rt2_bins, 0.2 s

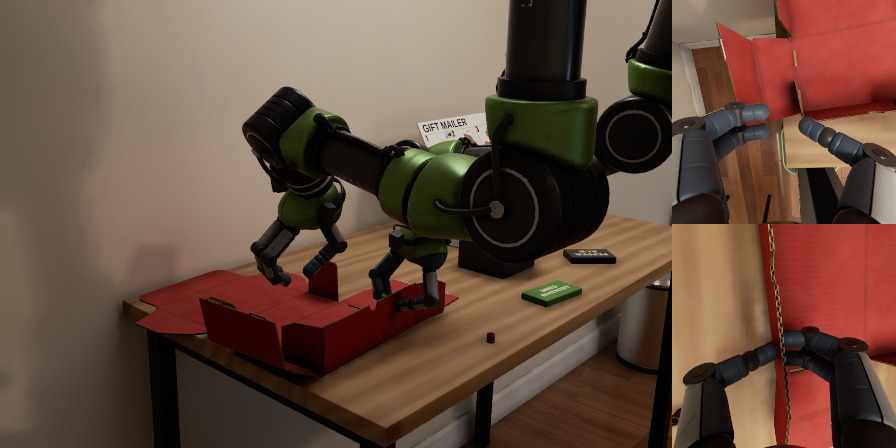R 449 -56 45, 21 36 -91, 97 8 25, 0, tips 0 -12 126, 12 2 128, -12 1 129. L 455 149 148, 28 4 -96, -15 -98 -8, 28, tips 0 23 129, 12 -22 130, -12 -22 130. Base. Camera -264 811 501, 67 -69 -27, -72 -70 1

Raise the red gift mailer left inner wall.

0 128 128 128 128 128 128 255 128 128 128 128 128 128 128 128 128 125 107 121 145 124 73 197 128 128 128 128 128 128 128 128 128 128 128 128
